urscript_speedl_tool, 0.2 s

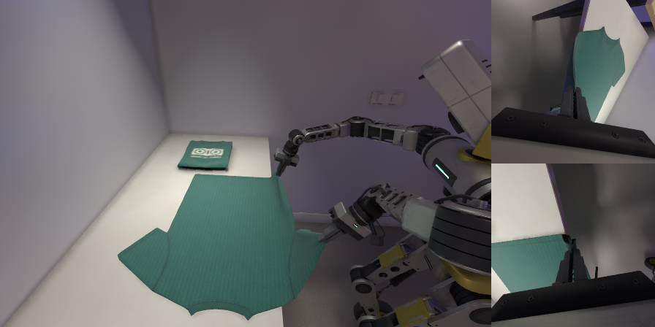R 178 629 994, -31 95 2, 95 31 -5, 4. L 241 542 493, -62 78 4, -78 -62 5, 3. Base. Camera 685, 1 50 87, 100 -2 0

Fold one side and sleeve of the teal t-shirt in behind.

speedl(in_tool([0.002, -0.029, -0.010, -0.01, 0.01, -0.01]), a=5) # right
rq_move(252) # right
speedl(in_tool([-0.001, 0.140, 0.007, 0.33, -0.01, 0.00]), a=5) # left
rq_move(251) # left
set_base([0.000, 0.000, 0.00])
